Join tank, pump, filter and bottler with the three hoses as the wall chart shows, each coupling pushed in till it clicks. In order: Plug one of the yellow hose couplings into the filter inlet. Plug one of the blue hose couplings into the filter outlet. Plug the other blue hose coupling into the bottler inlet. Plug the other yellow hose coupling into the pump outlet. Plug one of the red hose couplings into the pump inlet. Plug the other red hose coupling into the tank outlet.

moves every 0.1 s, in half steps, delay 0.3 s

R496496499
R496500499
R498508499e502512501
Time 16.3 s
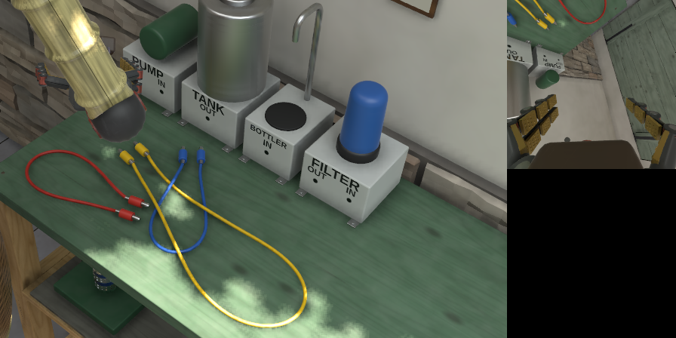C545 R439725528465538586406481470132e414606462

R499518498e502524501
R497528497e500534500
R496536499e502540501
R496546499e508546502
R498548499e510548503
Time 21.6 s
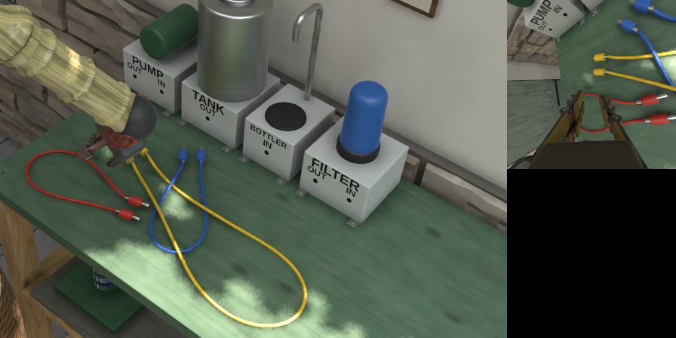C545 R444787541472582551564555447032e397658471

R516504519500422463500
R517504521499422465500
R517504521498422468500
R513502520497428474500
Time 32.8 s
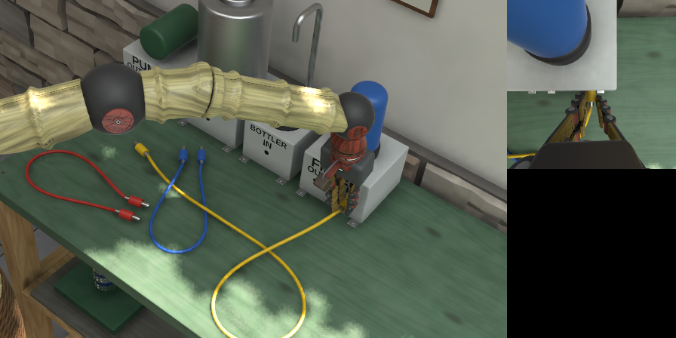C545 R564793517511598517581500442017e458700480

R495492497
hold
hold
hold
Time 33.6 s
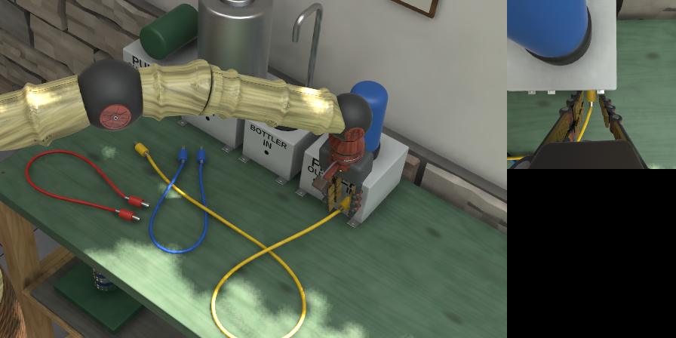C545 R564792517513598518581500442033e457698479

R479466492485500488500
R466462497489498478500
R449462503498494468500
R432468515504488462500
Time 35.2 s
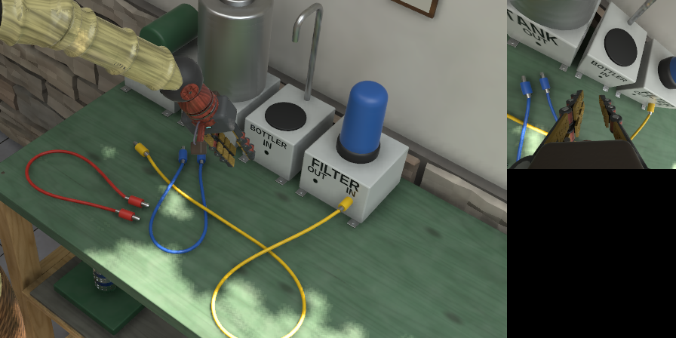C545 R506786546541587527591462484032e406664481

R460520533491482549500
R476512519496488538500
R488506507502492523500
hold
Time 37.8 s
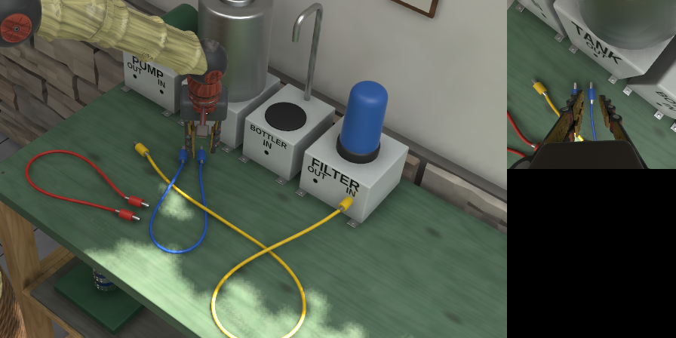C545 R492794556499597523600500505032e418671490

R496516499
R498524499500502500500
R496528499
R496528499500500500500
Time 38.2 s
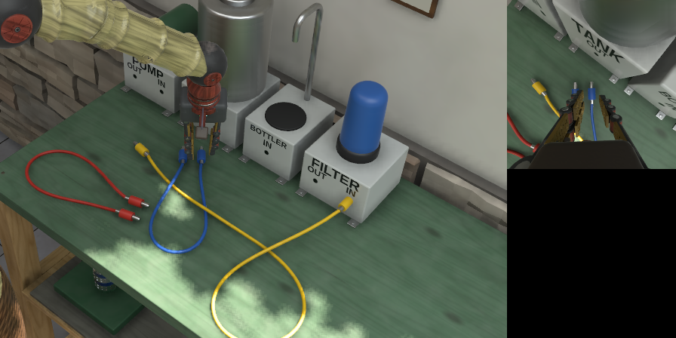C545 R491796556499597523600500505032e419671491

R496520499
R499510498
R499502498
R498502499500500500467
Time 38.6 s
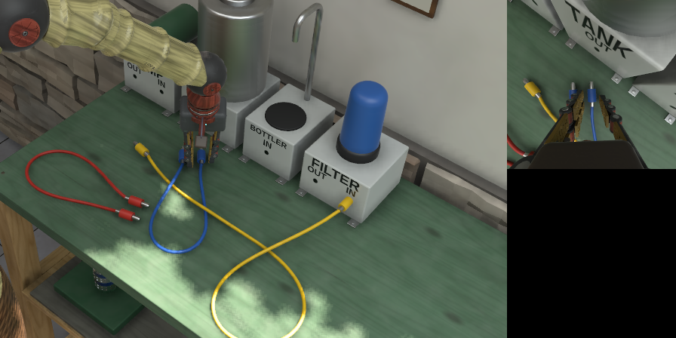C545 R491802556499597522600500504032e421674492

hold
hold
hold
hold
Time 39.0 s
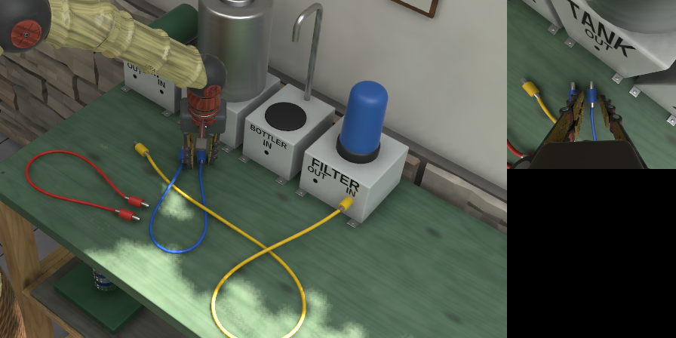C545 R491802556498597522600501504033e421674492

hold
hold
R499500498
hold
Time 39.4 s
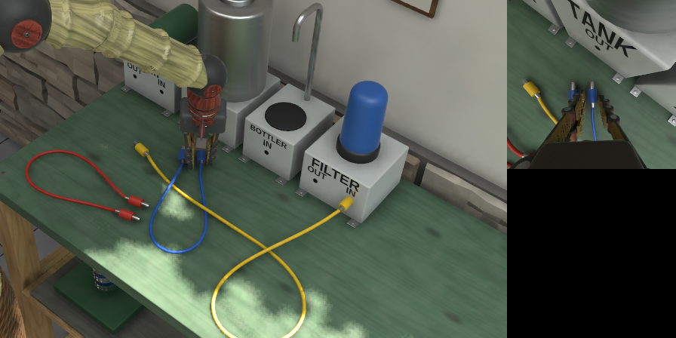C545 R491803556498597522600501504019e422675493

hold
hold
hold
hold
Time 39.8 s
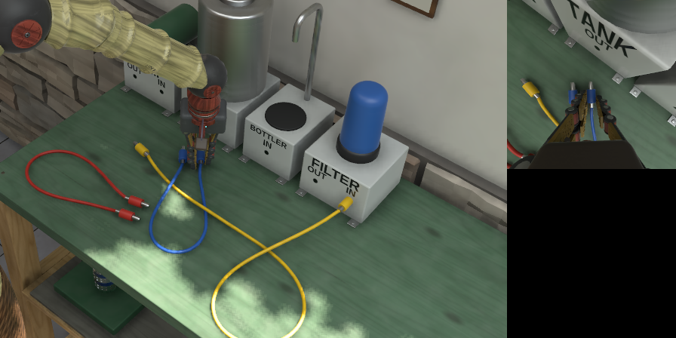C545 R491803556498597522600501504018e422675492

hold
R499494498
R499488498
R502474494501502498500
R506460491500504500500
R520450480498508499500
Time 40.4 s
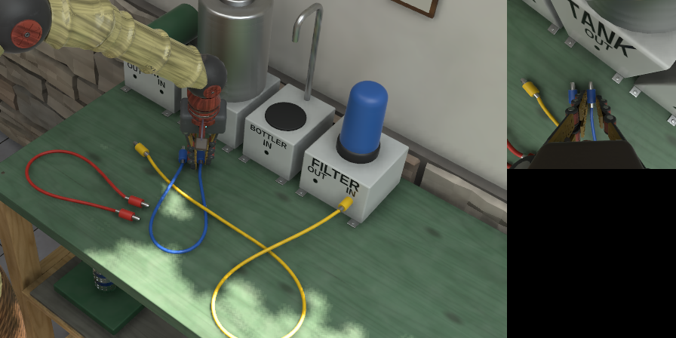C545 R491802556498597523600501504017e421674492

R533450469498514499500
R551458456498522499500
R562468444498528501500
R576482433498534501500
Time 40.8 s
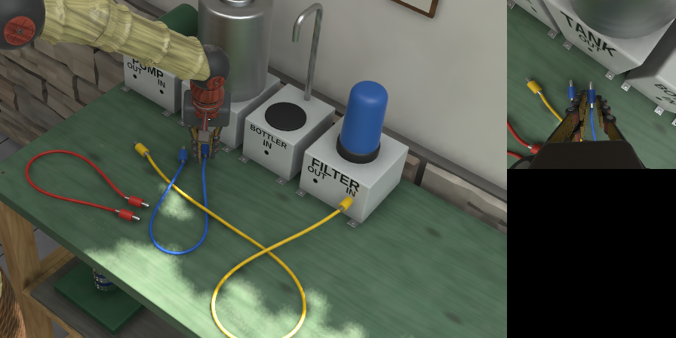C545 R495795553500598522600500500017e420672490

R583490429498536499500
R584496427499536498500
R583496429499538498500
R582500433499536498500
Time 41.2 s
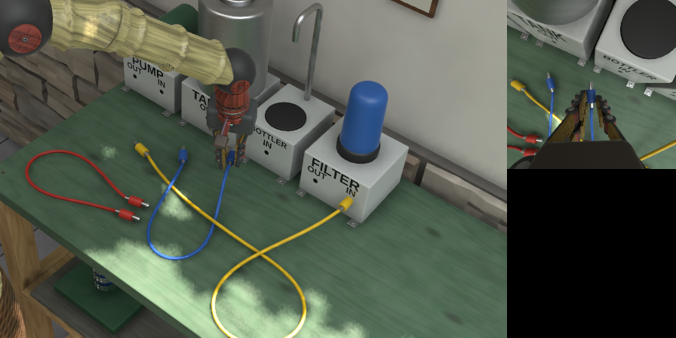C545 R509789541503598521598501478017e424671485

R579504438501534498500
R571506453501528496500
R558506468501522496500
R545506487499514498500
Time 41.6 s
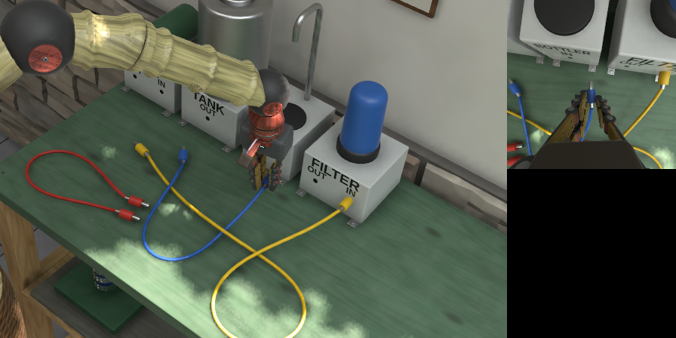C545 R530790525509598519587501451017e435676480

R532504502499508498500
R520502510501504498500
R511498511501502498500
R504496507
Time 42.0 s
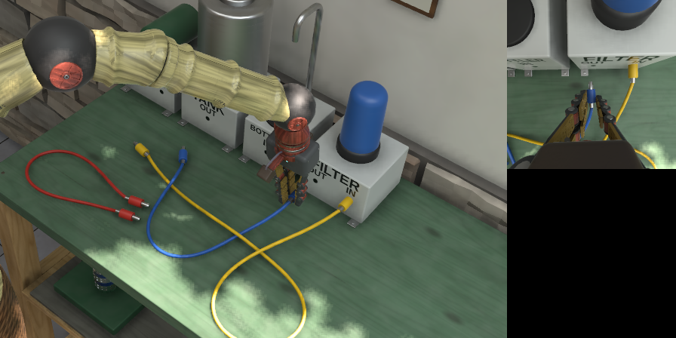C545 R541792522512598517581501441017e441681480

R500496506
R499494502
hold
hold
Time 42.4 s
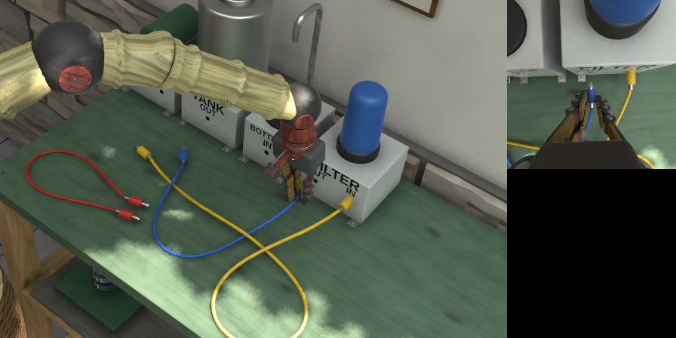C545 R543793524513598517580500440017e443683480

hold
hold
hold
R498496499
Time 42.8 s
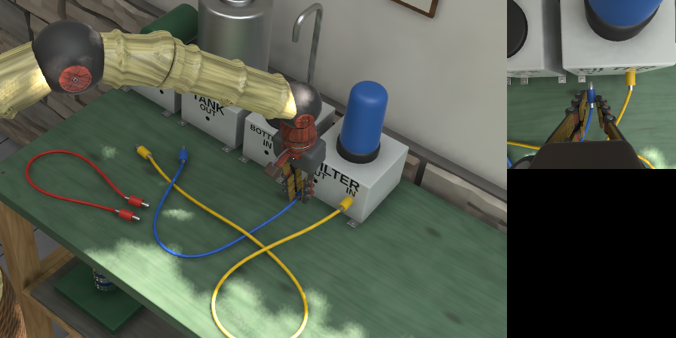C545 R543793524513598517580500440017e443683481

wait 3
R498496501
R499496502
R502496507
R504496509
R507496512
R509496513
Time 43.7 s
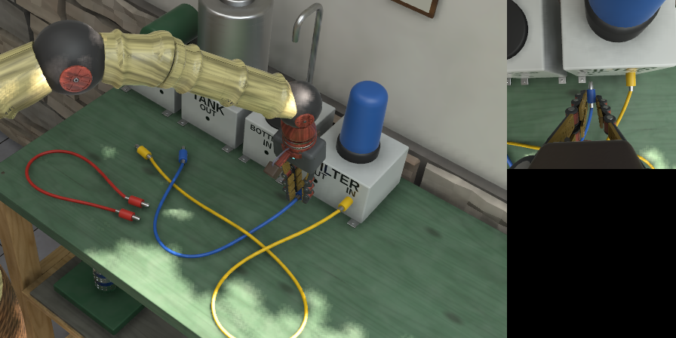C545 R543793524513598517580500440017e443683481

R509494513
R508496510
R504496507
R503496505
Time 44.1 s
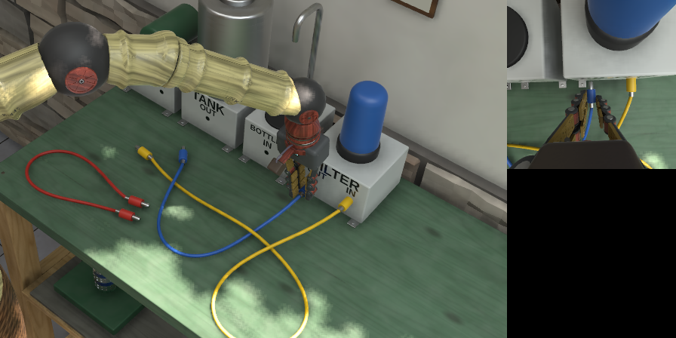C545 R546793528513598517580500440017e445686483

hold
hold
hold
R502496507
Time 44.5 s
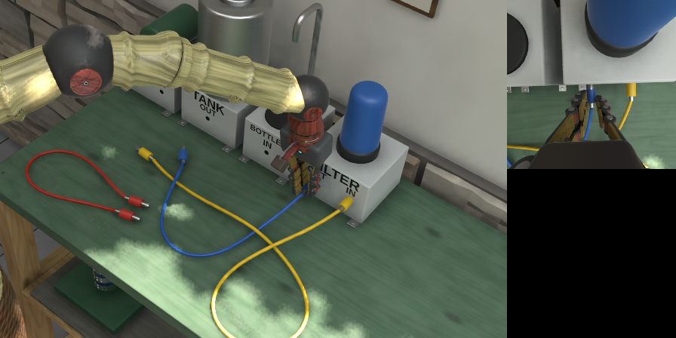C545 R546793529512598517580500440017e446687483

R506494510
R510494515
R510494517
R513494520
R513494520
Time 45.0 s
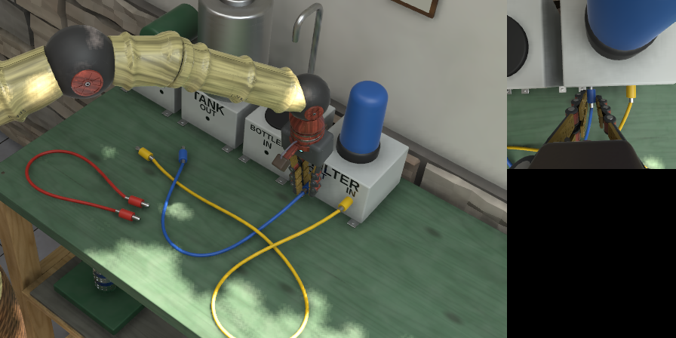C545 R547793530512598517580500440017e447688484

hold
R509492513
hold
hold
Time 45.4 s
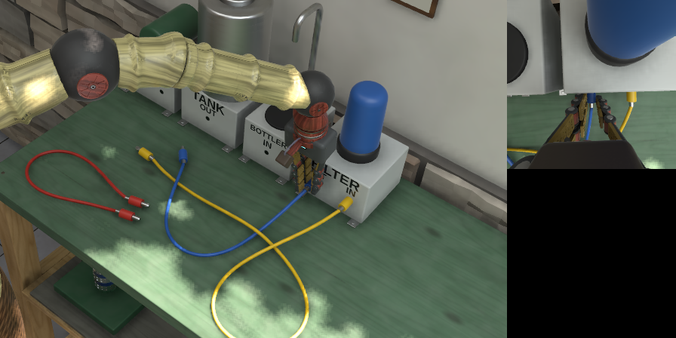C545 R548793531511598516580501440017e448690485

R505494505
R498496499503500495514
hold
R498496499
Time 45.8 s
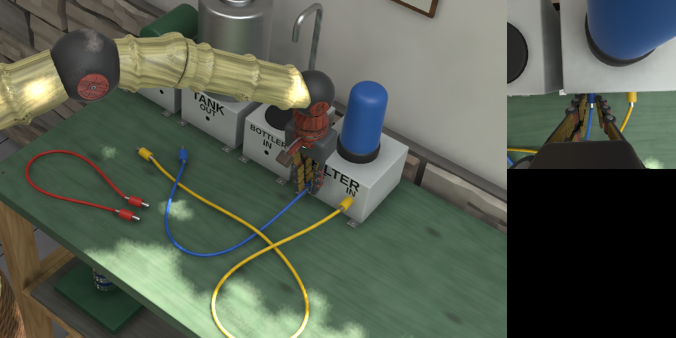C545 R548793531511598516580501440017e448689485

hold
hold
hold
hold
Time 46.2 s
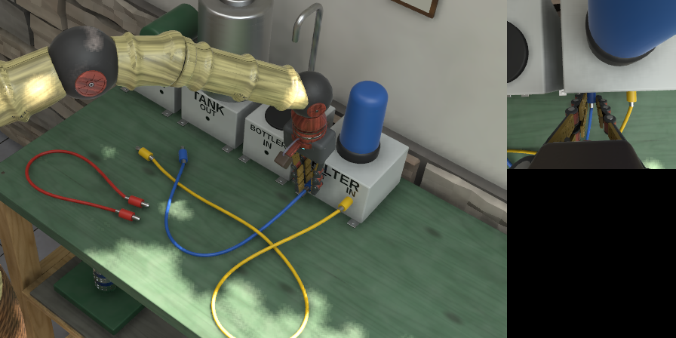C545 R548793531513598517580500440020e447688485

hold
hold
hold
R494490498498500499500
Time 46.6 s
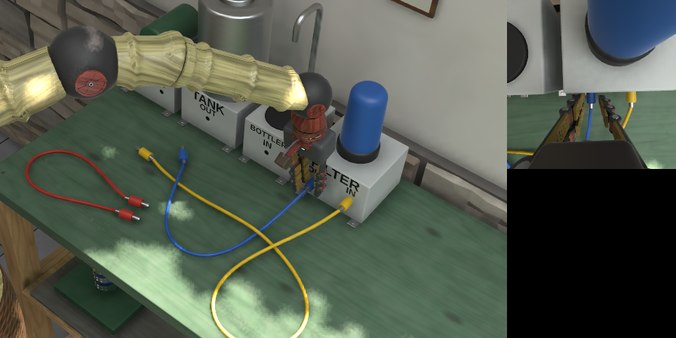C545 R548793531513598517580500440031e447688485

R493484496495500497500
R488474493491500494500
R480468490490500489500
R462462494494496478500
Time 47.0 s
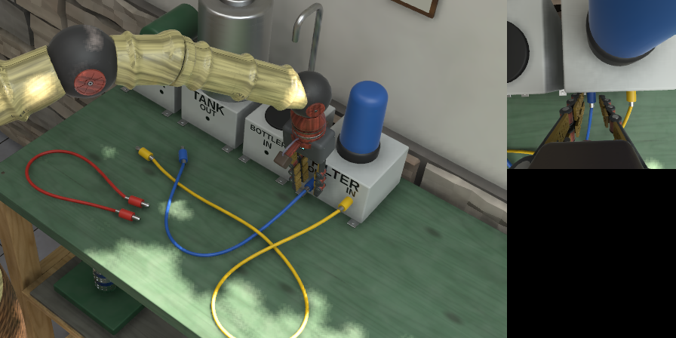C545 R548792531513598516580499440032e446687485

R444462500500492469500
R423464510504484468500
R409474521505478474500
R399486537502474486500
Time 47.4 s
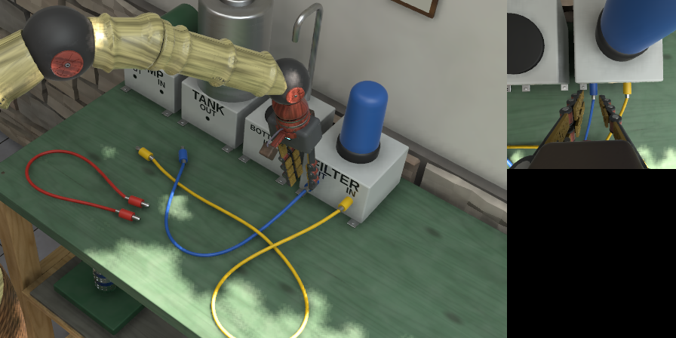C545 R543786530525596512580486442032e438680484

R392496548497470495500
R389504553494468498500
R387510553494468498500
R387518553494468498500
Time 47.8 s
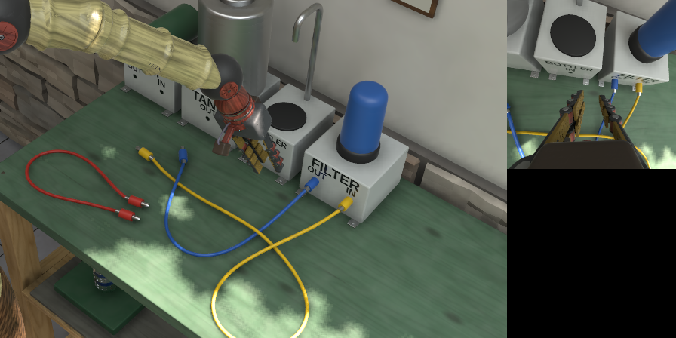C545 R520782537538590521587473458032e415665481

R389524551496466501500
R400530548494468513500
R419530540493472525500
R441528534492476539500
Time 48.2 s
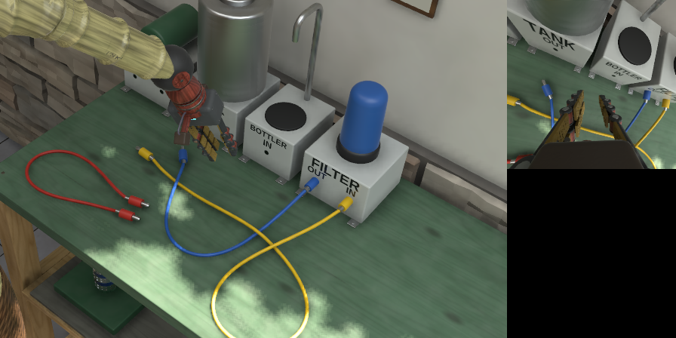C545 R496786548534590525593470480032e403662482

R460520525491482543500
R477510515495488534500
R488506505501494519500
Re524504511
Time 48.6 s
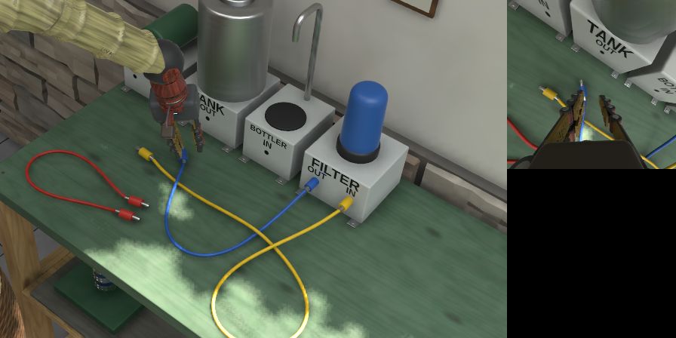C545 R483792555513596523599488497032e406663485

R496496499501500502500
hold
hold
hold
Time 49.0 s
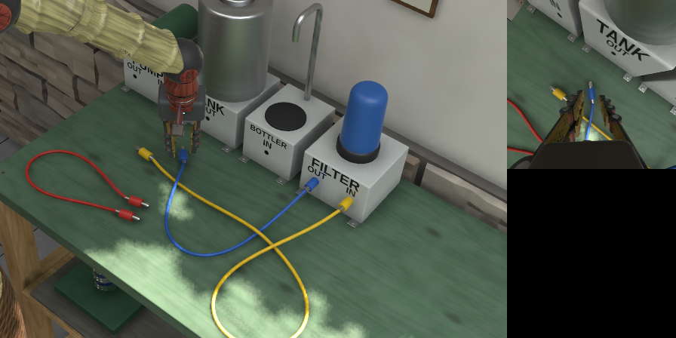C545 R481794556500597523600500501032e412666489

hold
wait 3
R499496498500496500500
R499498498500494500500
R501502498500490500500
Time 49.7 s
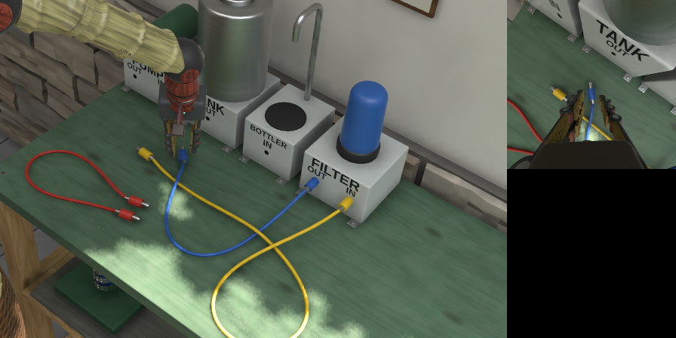C545 R481794556500597523600500501032e412666489

R499506498500488500500
R499516498500490500500
R499526498500492500500
R498530499
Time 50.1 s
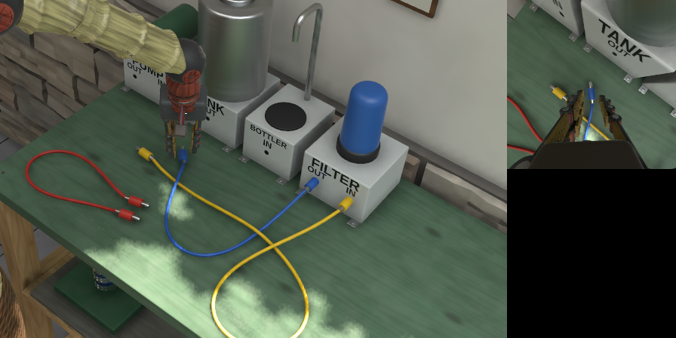C545 R482794556499597523600500505032e413666489

R498526499
R498518499
R499510498
R499502498
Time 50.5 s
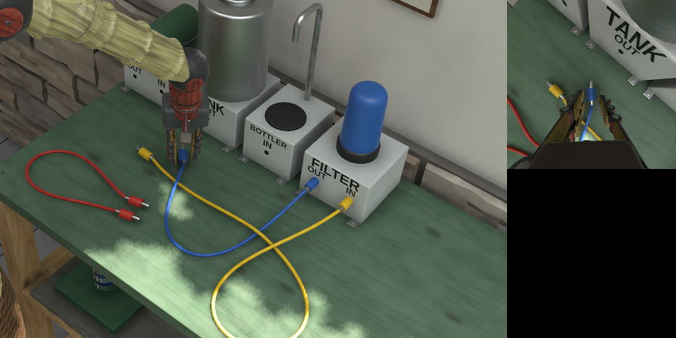C545 R482800556497597522599500511032e416669491

R499502498500500500468
hold
hold
hold
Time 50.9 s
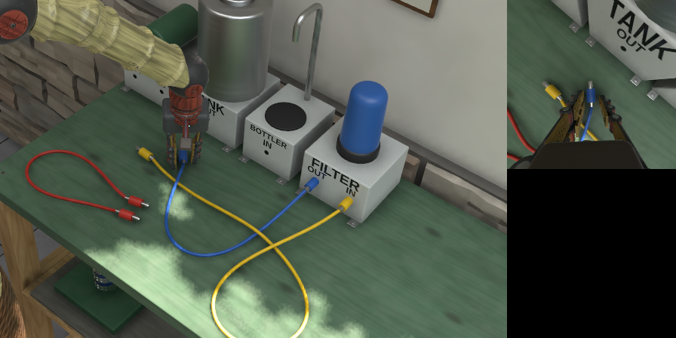C545 R482802556497597522599500511032e417670492

hold
hold
hold
R498500499
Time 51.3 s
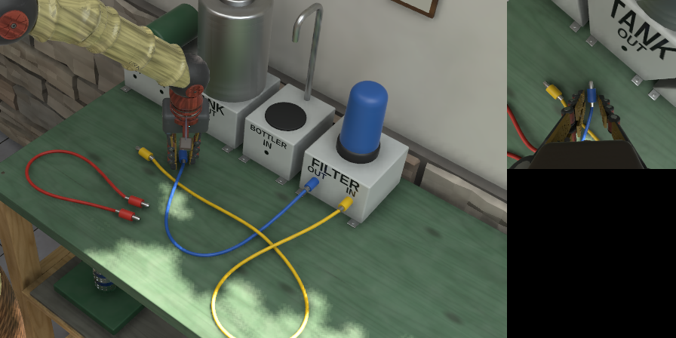C545 R482803556496597522599501511020e417671492

hold
hold
hold
hold
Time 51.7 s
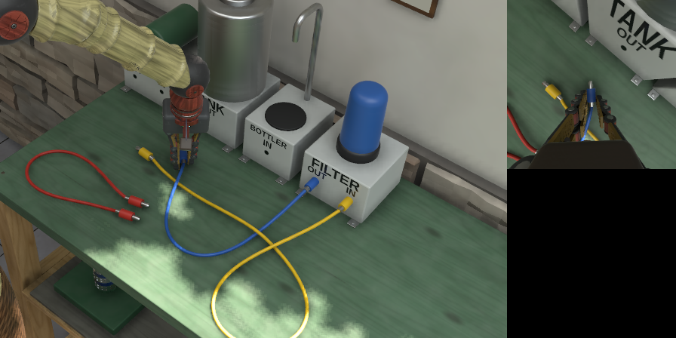C545 R482803556497597522599501511018e417671492

R498494499
R499488498
R503474497501502498500
R508460492500508500500
R521450483498518499500
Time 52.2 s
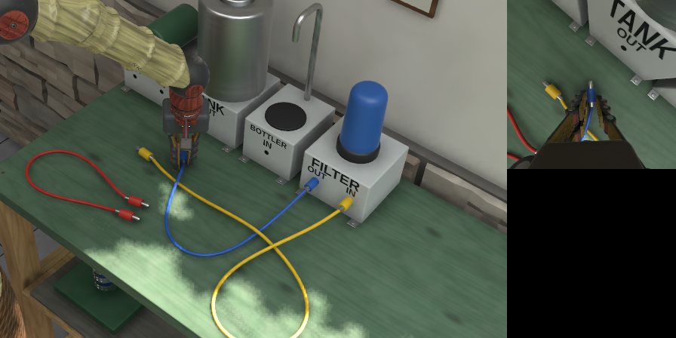C545 R482802556497597522599501511017e417670491

R536450474498528499500
R555458465498540501500
R570468456498550501500
R579482451498556499500
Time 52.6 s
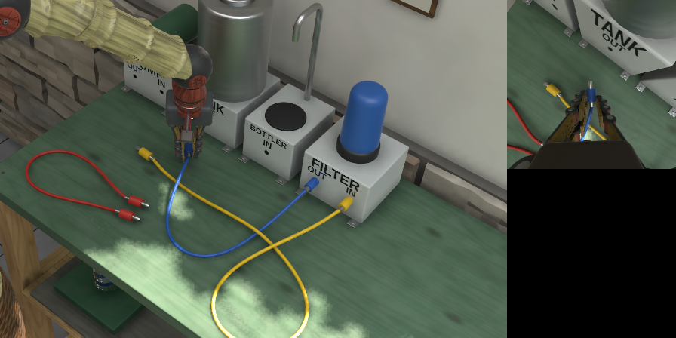C545 R486795553500598522600500502017e415668489

R583494454499558498500
R576502464499552498500
R564508478499542498500
R547510494499528496500
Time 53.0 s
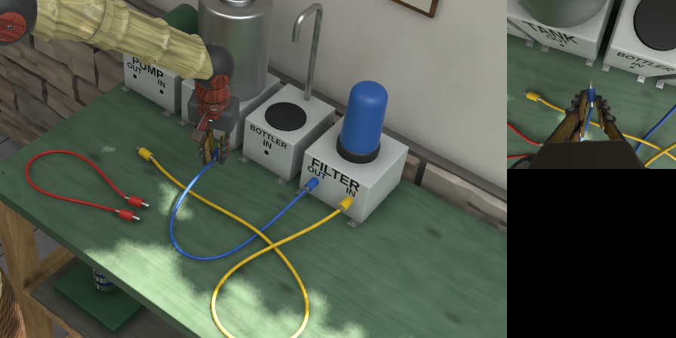C545 R504790543507598520592501460017e420667485

R534508505501516496500
R520504510501508498500
R511500511
R506500510
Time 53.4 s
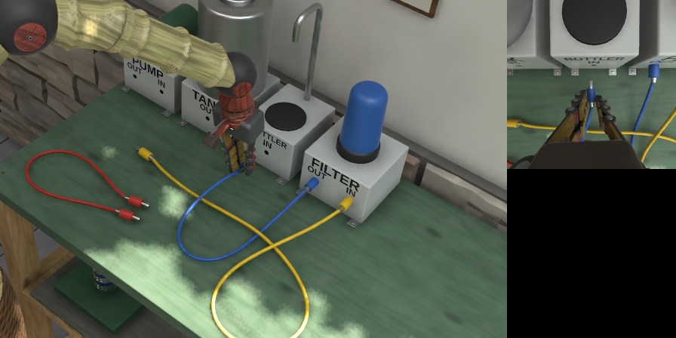C545 R515792541512598517581500441017e425671486

R503498505
hold
R498494499
hold
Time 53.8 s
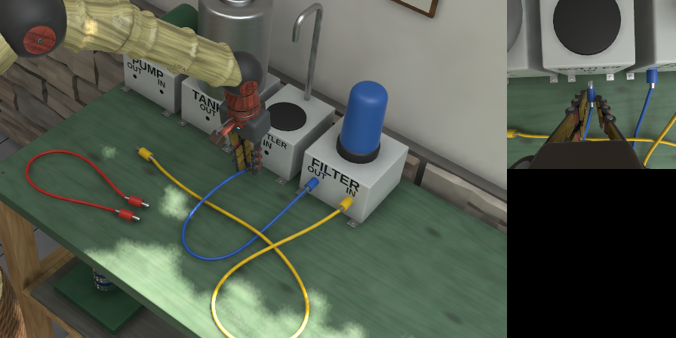C545 R517793543513598517580500440017e428673488

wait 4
R498496499
R499494502
R502494507
R506496510
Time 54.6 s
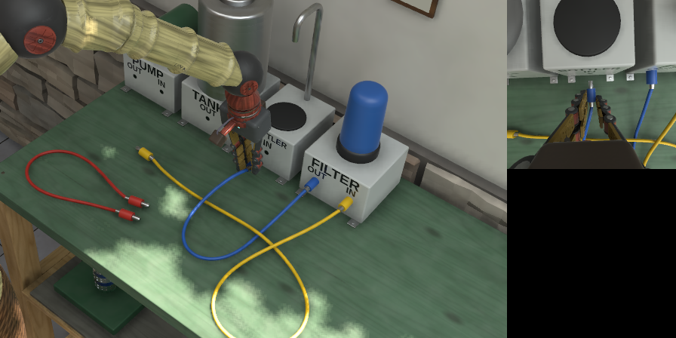C545 R518793543513598517580500440017e428673488

R507498512
R509498513
R507494512
R506494510
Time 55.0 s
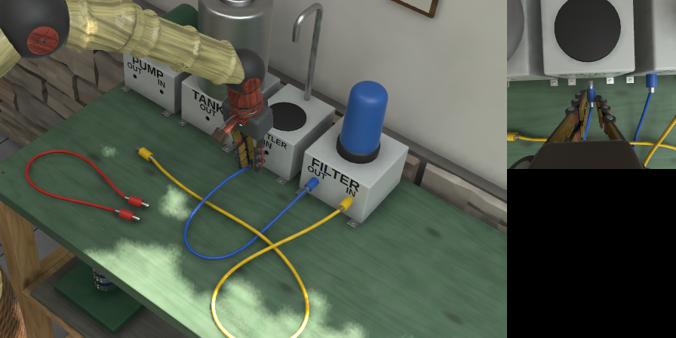C545 R519793545513598517580500440017e429674489

R502496507
R503496505
hold
R501496504
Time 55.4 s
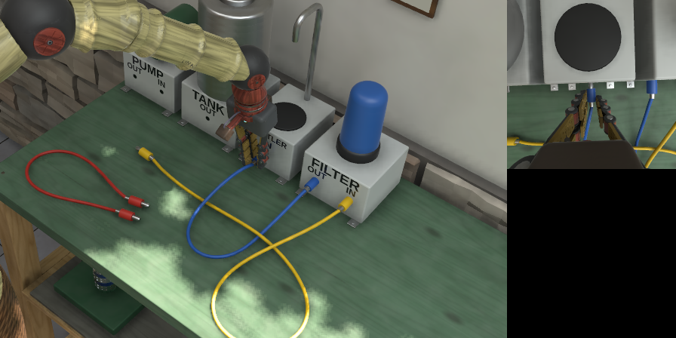C545 R521793548513598517580500440017e430675490

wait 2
R504496507
R508494510
R510494515
R512494516
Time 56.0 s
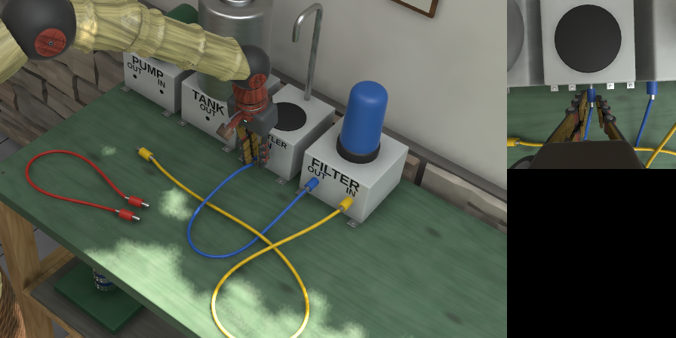C545 R521793548512598517580500439017e431676491

R514494518
R515494521
hold
hold
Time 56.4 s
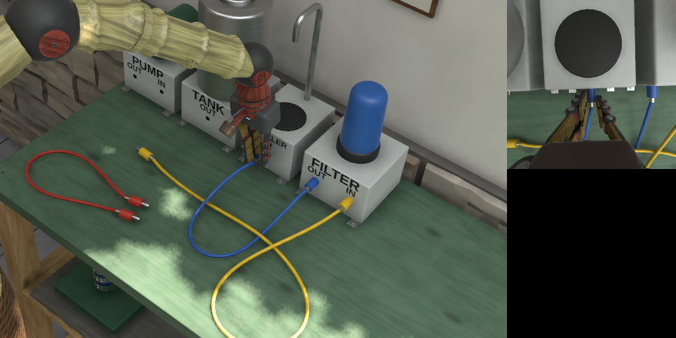C545 R522792549511598516580501440017e432678492

R505494505
R500496500503500495515
R498496499
hold
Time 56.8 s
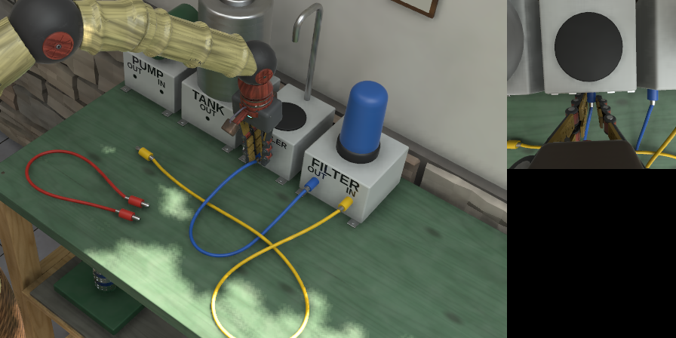C545 R522793550511598515580501440017e434679493

hold
hold
hold
R497494497
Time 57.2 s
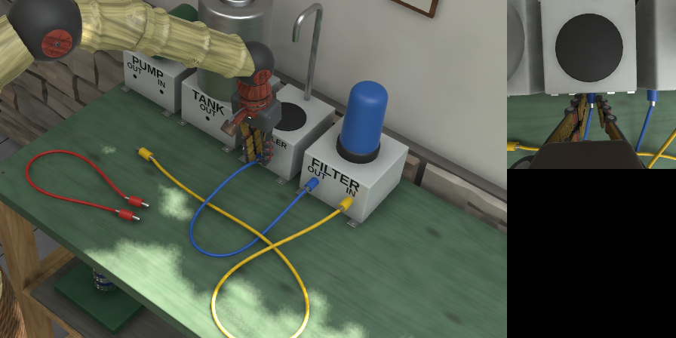C545 R522793551512598516580500440022e432678493

hold
hold
hold
R497492497
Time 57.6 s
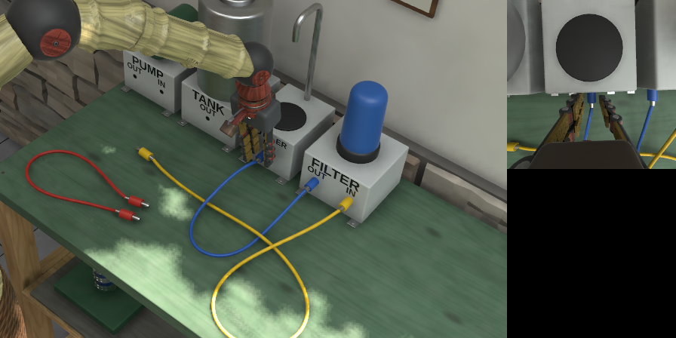C545 R522793550513598517580500440032e432677492

R493486494497502497500
R488474491494500492500
R478468490493496488500
R462462488499486479500
R441462488504472470500
